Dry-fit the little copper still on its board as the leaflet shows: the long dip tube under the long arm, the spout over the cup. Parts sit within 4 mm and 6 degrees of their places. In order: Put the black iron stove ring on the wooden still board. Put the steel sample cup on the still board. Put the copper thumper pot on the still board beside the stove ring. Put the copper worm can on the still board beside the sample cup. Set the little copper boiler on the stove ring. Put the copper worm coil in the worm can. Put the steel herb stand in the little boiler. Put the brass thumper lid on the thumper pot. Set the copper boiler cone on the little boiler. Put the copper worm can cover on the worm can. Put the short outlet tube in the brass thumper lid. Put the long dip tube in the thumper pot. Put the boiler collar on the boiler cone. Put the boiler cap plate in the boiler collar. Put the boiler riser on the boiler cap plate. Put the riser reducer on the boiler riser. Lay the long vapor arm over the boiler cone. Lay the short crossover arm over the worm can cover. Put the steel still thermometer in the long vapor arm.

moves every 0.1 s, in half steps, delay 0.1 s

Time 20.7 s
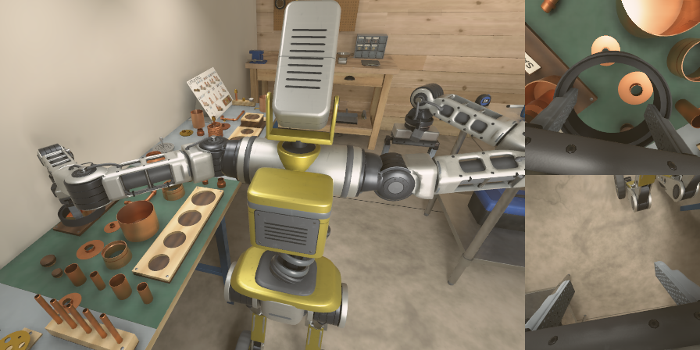C535 R608616422500600500403500524110e646577364 L345652416500600500539500408091e400592369

B501500500
hold
B502500500
B503500501
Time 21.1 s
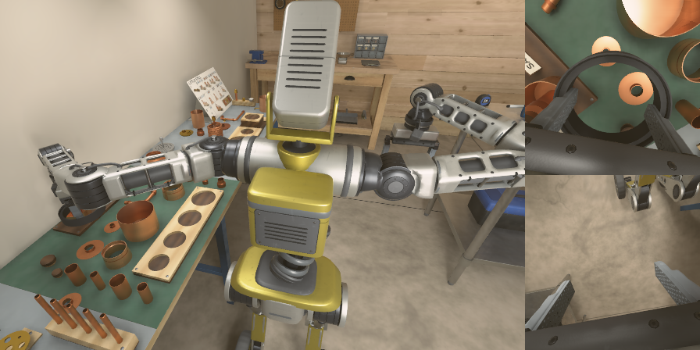C535 R608616423500600500403500524110e647577364 L345652416500600500539500408091e400592369

B504500501
B504500500
B504500499
B505500500
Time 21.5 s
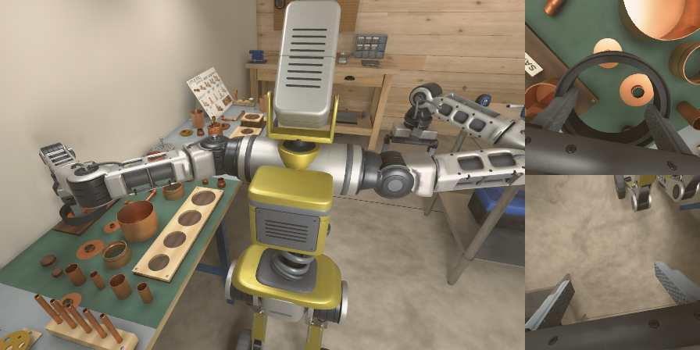C535 R608616424500600500403500524110e647577365 L346652417500600500539500408091e401592371

B506500500
B507500500
B507500500
B508500501
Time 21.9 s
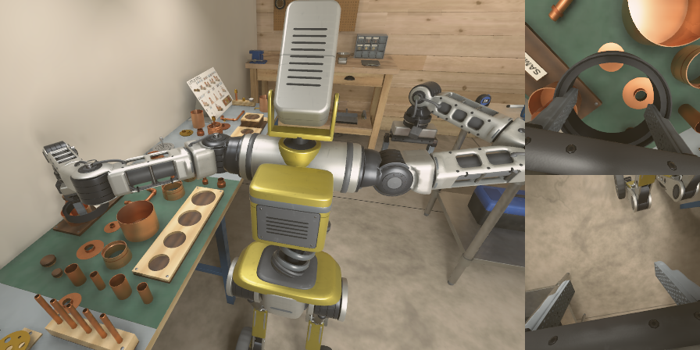C535 R609616427500600500403500524110e648577369 L346652420500600500539500408091e401592374

B509500500
B509500500
B509500500
B509500500
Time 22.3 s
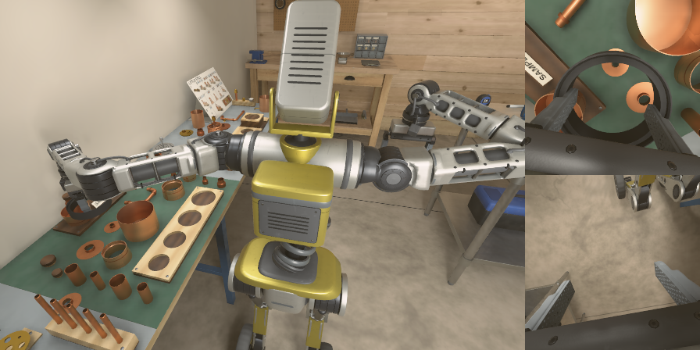C535 R610616431500600500403500524110e648577372 L347652424500600500539500408091e402592377

B510500500
B510500501
B510500501
B511500500
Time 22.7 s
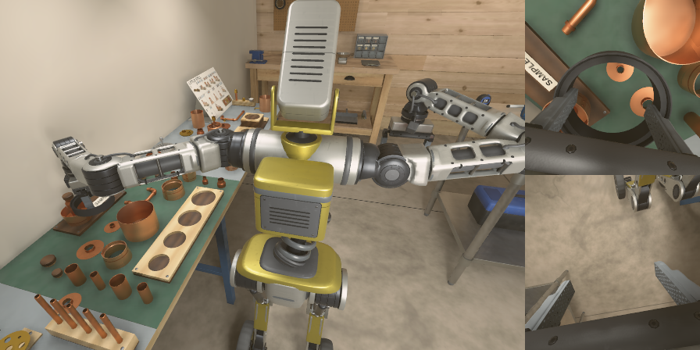C535 R611616435500600500403500524110e649577376 L348652428500600500539500408091e403592381

B511500500
B511500500
B511500500
B511500500
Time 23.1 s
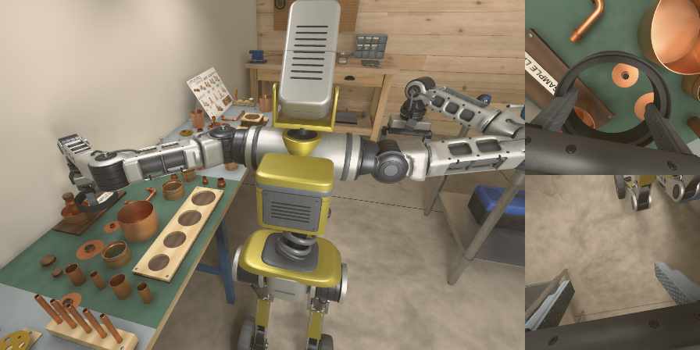C535 R612615440500600500403500524110e651577382 L349652433500600500539500408091e405592387

B510500500
B510500500
B510500500
B510500501
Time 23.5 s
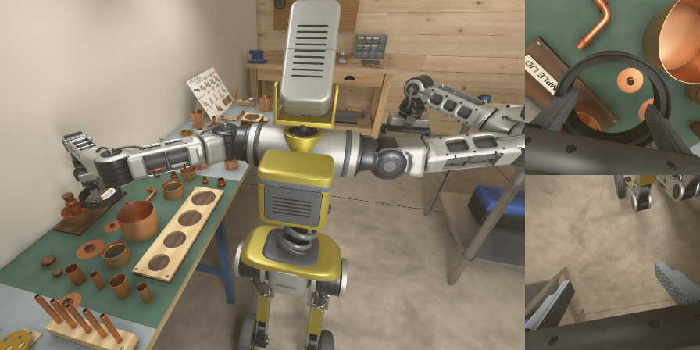C535 R613615444500600500403500524110e652577385 L350652437500600500539500408091e405592390

B510500501
B509500500
B509500500
B508500500
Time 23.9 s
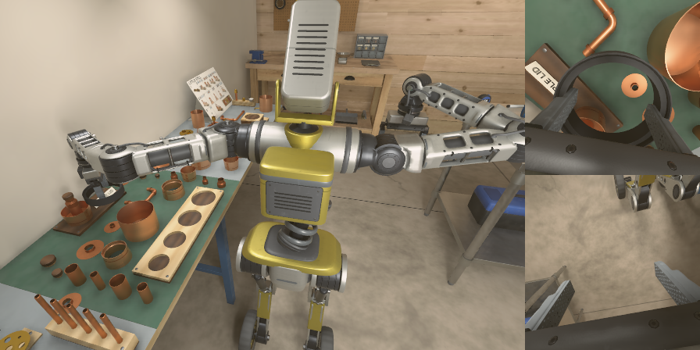C535 R614616449500600500403500524110e653577390 L351652441500600500540500408091e407592395

B508500500
B508500500
B507500500
B506500500
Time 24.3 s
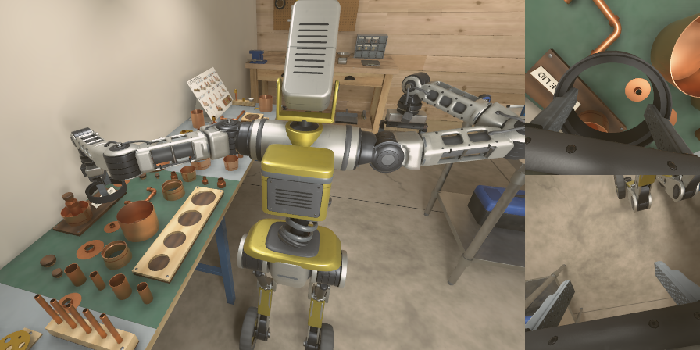C535 R615616452500600500403500524110e654577394 L352652444500600500540500408091e407592398

B505500500
B505500500
B504500500
B504500500
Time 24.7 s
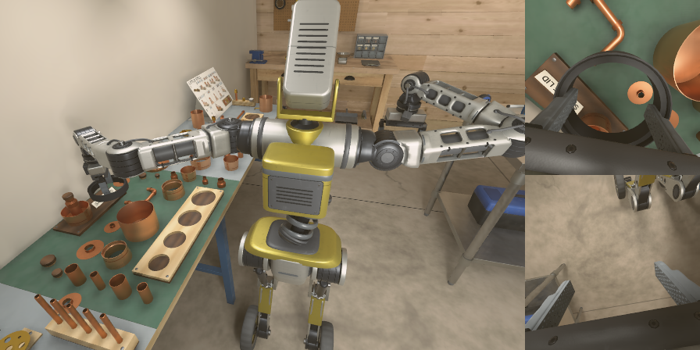C535 R615616454500600500403500524110e654577395 L353652446500600500540500408091e408592400

hold
B502500500
hold
hold
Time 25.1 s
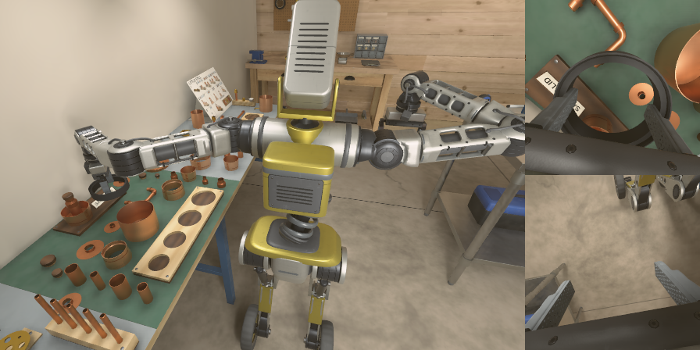C535 R615616455500600500403500524110e655577397 L353652447500600500540500408091e408592401

B501500500
B502500500
B504500500
B506500500
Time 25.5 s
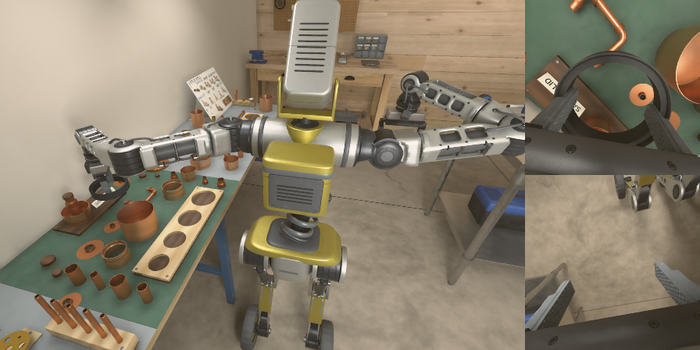C535 R616616456500600500403500524110e655577397 L353652448500600500540500408091e408592402

B507500500
B508500501
B509500501
B509500500
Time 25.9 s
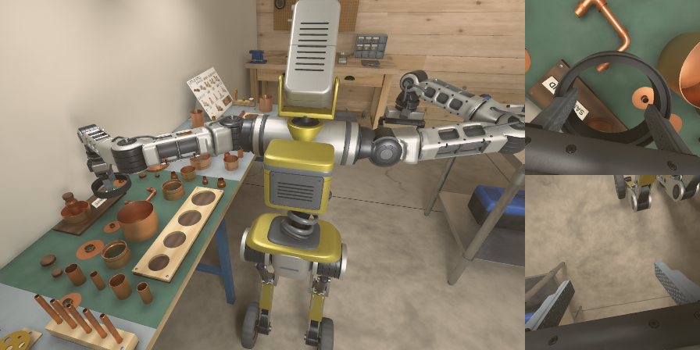C535 R616615459500600500403500524110e655577400 L354652451500600500540500408091e409592404

B509500500
B510500500
B510500500
B510500500
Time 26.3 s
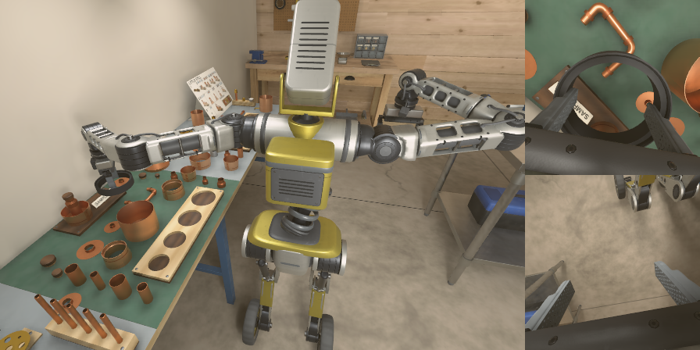C535 R617615463500600500403500524110e656577404 L355652455500600500540500408091e410592408

B509500500
B508500500
B507500500
B506500500
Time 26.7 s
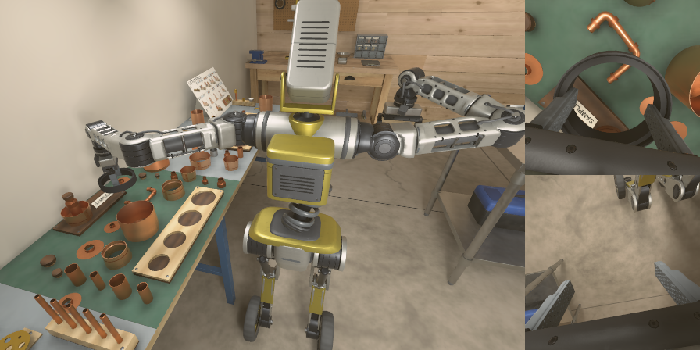C535 R618616467500600500403500524110e657577409 L356652459500600500540500408091e411592413

B504500500
B503500500
hold
B501500500
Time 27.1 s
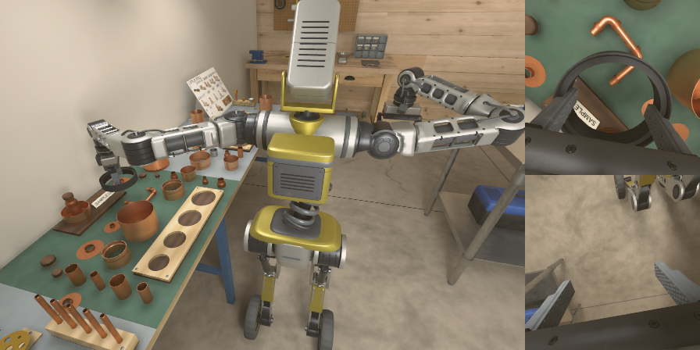C535 R619616469500600500403500524110e658577410 L356652460500600500540500408091e411592414

B503500501
B506500501
B508500500
B509500500
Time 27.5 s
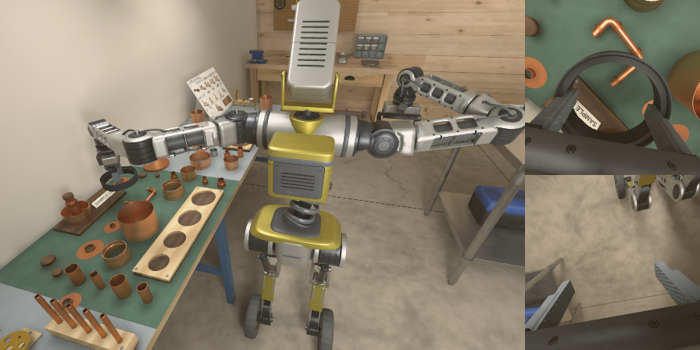C535 R619616470500600500403500523110e658577412 L356652462500600500540500408091e412592415

B509500500
B508500500
B507500500
B505500500
